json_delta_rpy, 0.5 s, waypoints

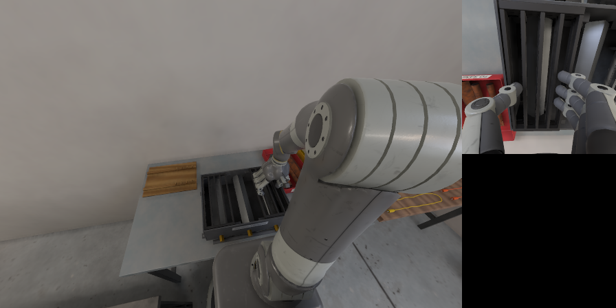R 388 -112 148, -1 4 -100, 1 100 4, 66, tips 0 -45 176, 30 44 178, 0 44 178, -30 44 178. Base. Camera 20 142 788, 68 -12 -72, -18 -98 0

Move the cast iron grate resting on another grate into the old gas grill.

{"arm": {"position": {"x": -0.2, "y": -0.2, "z": -19.7}, "rotation": {"roll": 0.0, "pitch": -0.2, "yaw": 0.0}, "grip": 0.31, "thumb": {"thumb_x": 0.0, "thumb_y": 6.8, "thumb_z": -0.9}, "index": {"index_x": 0.0, "index_y": -2.4, "index_z": -0.1}, "middle": {"middle_x": 0.0, "middle_y": -4.0, "middle_z": 0.0}, "ring": {"ring_x": 0.0, "ring_y": -2.9, "ring_z": 0.0}}, "base": {"forward": -0.1, "left": 0.0, "turn_left": 0.0}}
